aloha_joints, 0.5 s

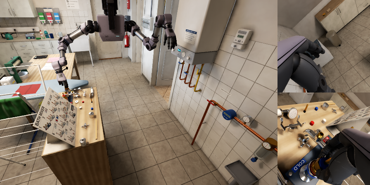R joints -26 63 97 76 -32 -24, 369 -529 107, -1 0 -100, 94 35 -1, 23, tips 13 27 124, 22 64 126, 5 66 125, -11 40 63, -27 38 56. L joints 57 26 95 27 -115 3, 592 425 530, 0 0 -100, -100 0 0, 96, tips 15 12 123, 26 -105 124, 5 -106 125, -16 -106 122, -40 -102 103. Torso joints 765. Base. Camera 1658 -107 831, -80 22 -57, 25 97 3
[0.994, 0.461, 1.661, 0.478, -1.999, 0.044, 1.00, 0.015, 0.012, 0.123, 0.026, -0.105, 0.124, 0.005, -0.106, 0.125, -0.016, -0.106, 0.122, -0.040, -0.102, 0.103, -0.459, 1.095, 1.698, 1.322, -0.565, -0.426, 0.24, 0.013, 0.027, 0.124, 0.022, 0.064, 0.126, 0.005, 0.066, 0.125, -0.011, 0.040, 0.063, -0.027, 0.038, 0.056, 0.765, 0.000, 0.000, 0.000]

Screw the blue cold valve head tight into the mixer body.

[0.993, 0.460, 1.662, 0.478, -1.999, 0.045, 1.00, 0.015, 0.012, 0.123, 0.026, -0.105, 0.124, 0.005, -0.106, 0.125, -0.016, -0.106, 0.122, -0.040, -0.102, 0.103, -0.487, 0.885, 1.793, 0.360, -0.700, 0.755, 0.07, 0.022, 0.071, 0.102, 0.020, 0.038, 0.115, 0.005, 0.043, 0.114, -0.011, 0.041, 0.057, -0.027, 0.039, 0.052, 0.765, 0.000, 0.000, 0.000]
